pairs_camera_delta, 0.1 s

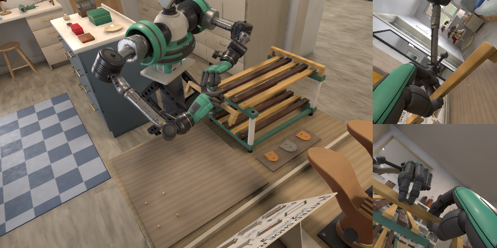R 119 -77 923, 80 -4 60, 28 -86 -43, 10, tips 15 33 124, 23 59 125, 7 59 126, -10 43 55, -22 42 50. L 88 -118 974, -13 98 13, 78 2 63, 13, tips 15 -32 124, 24 -60 125, 6 -60 125, -10 -40 61, -21 -39 55. Base. Camera 839, -11 -76 -65

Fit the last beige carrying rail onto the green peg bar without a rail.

R: position x=+0 y=+0 z=+0 rotation rx=+0.0 ry=-0.1 rz=+0.0 grip=-10 thumb thumb_x=+2 thumb_y=+15 thumb_z=-5 index index_x=-1 index_y=-6 index_z=-2 middle middle_x=-1 middle_y=-7 middle_z=-3 ring ring_x=+0 ring_y=+0 ring_z=+0 little little_x=+0 little_y=+0 little_z=+0 | L: position x=+0 y=+0 z=+0 grip=-13 thumb thumb_x=+2 thumb_y=-21 thumb_z=-7 index index_x=-2 index_y=+11 index_z=-4 middle middle_x=+0 middle_y=+9 middle_z=-4 ring ring_x=+0 ring_y=+0 ring_z=-2 little little_x=+0 little_y=+0 little_z=-2 | base forward=+0 left=+0 turn_left=+0.0
